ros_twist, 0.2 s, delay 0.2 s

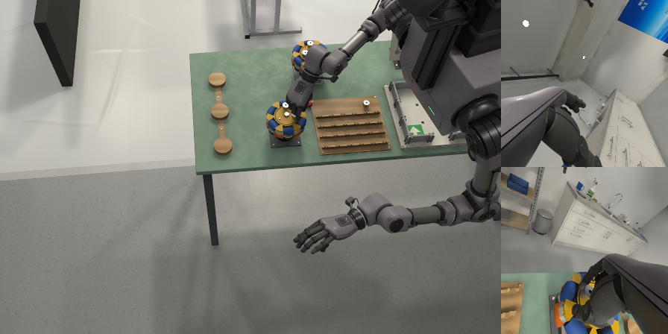R 273 -330 953, 0 0 -100, 83 56 0, 14, tips 17 26 124, 22 67 126, 5 43 74, -11 40 66, -27 38 60. L 484 216 1095, 72 25 -65, -69 13 -71, 96, tips 15 12 123, 26 -105 124, 5 -106 125, -16 -106 122, -40 -102 103. Base. Camera 876 718 2556, -19 -48 -86, -94 35 1

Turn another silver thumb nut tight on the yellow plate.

right_twist: {linear: {x: 0.026, y: -0.064, z: -0.002}, angular: {x: 0.00, y: 0.01, z: -0.02}}
right_gripper: {position: 0.015}
right_thumb: {thumb_x: -0.006, thumb_y: -0.003, thumb_z: -0.002}
right_index: {index_x: 0.000, index_y: 0.000, index_z: 0.000}
right_middle: {middle_x: 0.000, middle_y: 0.000, middle_z: 0.000}
right_ring: {ring_x: 0.000, ring_y: 0.000, ring_z: 0.000}
right_little: {little_x: 0.000, little_y: 0.000, little_z: 0.000}
left_twist: {linear: {x: 0.000, y: 0.000, z: 0.000}, angular: {x: 0.00, y: 0.00, z: 0.00}}
left_gripper: {position: 0.096}
left_thumb: {thumb_x: 0.000, thumb_y: 0.000, thumb_z: 0.000}
left_index: {index_x: 0.000, index_y: 0.000, index_z: 0.000}
left_middle: {middle_x: 0.000, middle_y: 0.000, middle_z: 0.000}
left_ring: {ring_x: 0.000, ring_y: 0.000, ring_z: 0.000}
left_little: {little_x: 0.000, little_y: 0.000, little_z: 0.000}
cmd_vel: {linear: {x: 0.000, y: 0.000}, angular: {z: 0.00}}
